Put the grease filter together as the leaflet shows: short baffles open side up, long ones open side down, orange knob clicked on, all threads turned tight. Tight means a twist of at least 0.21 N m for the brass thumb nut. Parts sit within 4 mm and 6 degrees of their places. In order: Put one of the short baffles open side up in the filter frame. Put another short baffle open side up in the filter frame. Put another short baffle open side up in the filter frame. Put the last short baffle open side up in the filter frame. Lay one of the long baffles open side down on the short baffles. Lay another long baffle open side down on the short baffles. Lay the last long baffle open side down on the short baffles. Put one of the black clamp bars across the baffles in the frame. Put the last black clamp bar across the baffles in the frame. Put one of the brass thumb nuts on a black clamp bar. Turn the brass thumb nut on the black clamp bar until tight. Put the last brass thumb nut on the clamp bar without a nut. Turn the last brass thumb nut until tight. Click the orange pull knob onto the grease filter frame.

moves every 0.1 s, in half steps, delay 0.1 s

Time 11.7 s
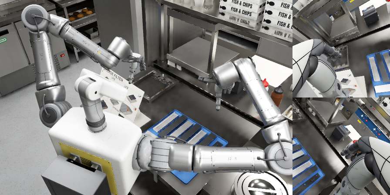C541 R574694467500600500542500591104t509490633i525612635m507613635r489613631e601680376 L482689512500600500458500409104t509510633i526388635m506387635r489457578e385609498

Lr500500498
hold
Rr499483501
Rr499454491
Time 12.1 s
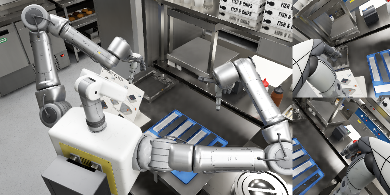C541 R574694467500600500542500591104t509490633i525612635m507613635r489612631e601680376 L482689512500600500458500409104t509510633i526388635m506387635r489457572e385609498

Ri501500500r500435460
Rr501452443
Rr502480454
hold
